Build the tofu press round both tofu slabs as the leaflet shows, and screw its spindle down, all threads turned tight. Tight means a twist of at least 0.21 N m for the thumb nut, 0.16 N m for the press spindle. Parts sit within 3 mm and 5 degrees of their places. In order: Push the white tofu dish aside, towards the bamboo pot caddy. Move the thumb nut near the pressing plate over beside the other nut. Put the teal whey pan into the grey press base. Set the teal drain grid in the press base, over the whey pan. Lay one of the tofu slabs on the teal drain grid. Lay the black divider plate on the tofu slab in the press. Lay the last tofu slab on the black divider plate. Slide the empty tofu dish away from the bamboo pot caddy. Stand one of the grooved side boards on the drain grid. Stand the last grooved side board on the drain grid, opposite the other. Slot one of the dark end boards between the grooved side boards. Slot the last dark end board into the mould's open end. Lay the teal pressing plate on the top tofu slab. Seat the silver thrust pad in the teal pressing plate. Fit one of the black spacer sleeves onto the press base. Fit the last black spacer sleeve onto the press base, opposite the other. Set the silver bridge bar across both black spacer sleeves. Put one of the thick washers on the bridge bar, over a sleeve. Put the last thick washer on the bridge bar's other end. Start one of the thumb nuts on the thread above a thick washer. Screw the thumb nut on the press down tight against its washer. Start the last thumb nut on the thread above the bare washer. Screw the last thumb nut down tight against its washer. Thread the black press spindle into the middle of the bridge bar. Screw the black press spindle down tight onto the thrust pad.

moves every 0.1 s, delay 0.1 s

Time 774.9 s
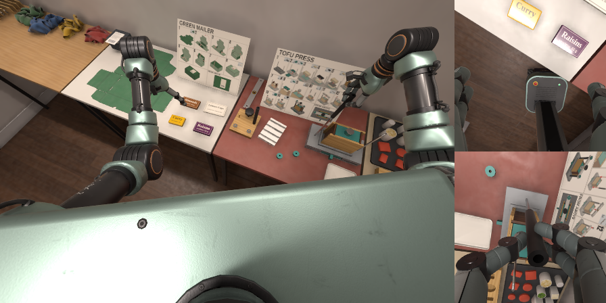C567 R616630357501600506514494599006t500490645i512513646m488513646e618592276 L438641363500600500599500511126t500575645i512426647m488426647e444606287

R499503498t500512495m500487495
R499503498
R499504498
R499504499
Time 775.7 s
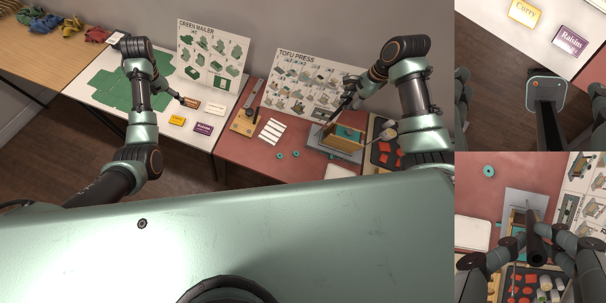C567 R616634358501600506514493599006t500490645i512512646m488512646e617594276 L438641363500600500599500511126t500575645i512426647m488426647e444606287

R500498498
hold
hold
hold
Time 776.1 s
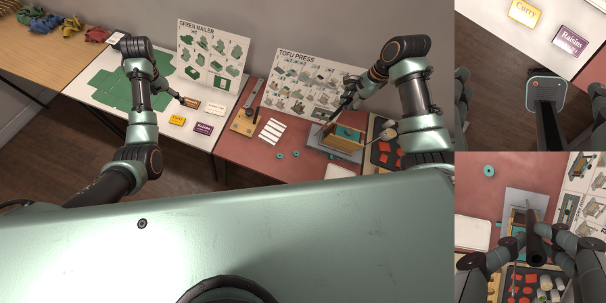C567 R616634358501600506514494599006t500489645i512512646m488512646e617594276 L438641363500600500599500511126t500575645i512426647m488426647e444605287

hold
hold
R500499499
R500500501
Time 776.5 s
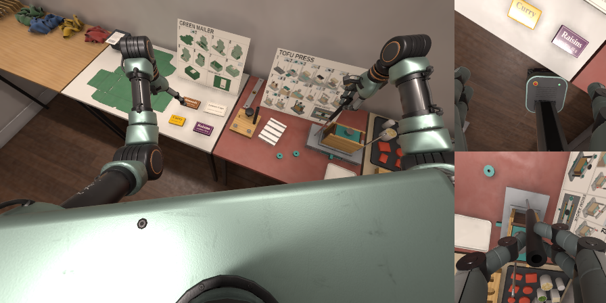C567 R617634358501600506514494599006t500489645i512512646m488512646e617594276 L438641363500600500599500511126t500575645i512426647m488426647e444606287

hold
R498500501
R497500499
R496500497
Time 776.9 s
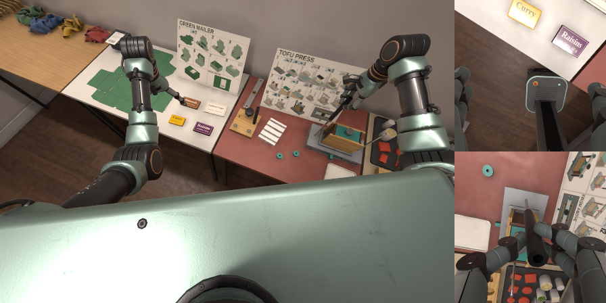C567 R616634358501600506514494599006t500489645i512512646m488512646e616594277 L438641363500600500599500511126t500575645i512426647m488426647e444606287

R497498495
R498498494
R501498494
R503498496
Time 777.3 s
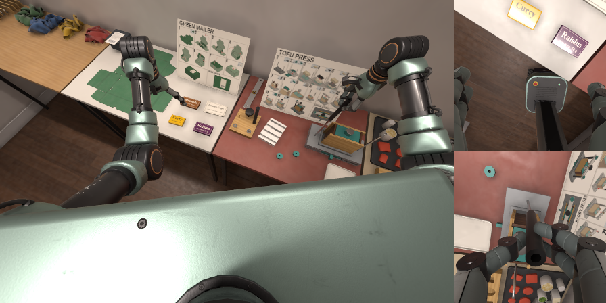C567 R616634357501600506514494599006t500489645i512512646m488512646e618594275 L438641363500600500599500511126t500575645i512426647m488426647e444606287

R503498499
R502499501
R501499502
R499498503
